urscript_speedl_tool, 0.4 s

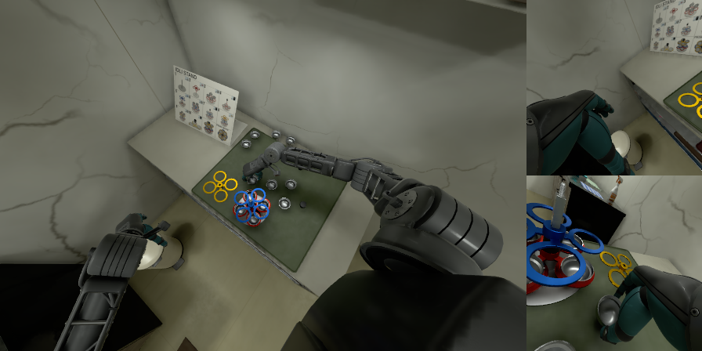R -56 796 385, -2 100 0, -99 -2 -14, 34, tips 15 13 124, 15 79 126, 7 44 74, -10 40 66. L -346 567 95, 0 100 0, 76 0 -65, 96, tips 15 12 123, 21 -106 124, 4 -106 125, -13 -107 122. Base. Camera 1673, 0 89 45, 100 0 0

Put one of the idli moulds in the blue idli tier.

speedl(in_tool([0.009, 0.006, -0.095, 0.00, 0.00, 0.00]), a=5) # right
rq_move(209) # right
set_thumb([0.002, 0.037, -0.004]) # right
set_index([0.004, -0.035, -0.006]) # right
set_middle([0.000, 0.000, -0.011]) # right
set_ring([0.000, 0.000, -0.011]) # right
speedl(in_tool([0.000, 0.000, 0.000, 0.00, 0.00, 0.00]), a=5) # left
rq_move(0) # left
set_thumb([0.000, 0.000, 0.000]) # left
set_index([0.000, 0.000, 0.000]) # left
set_middle([0.000, 0.000, 0.000]) # left
set_ring([0.000, 0.000, 0.000]) # left
set_base([0.000, 0.000, 0.000])
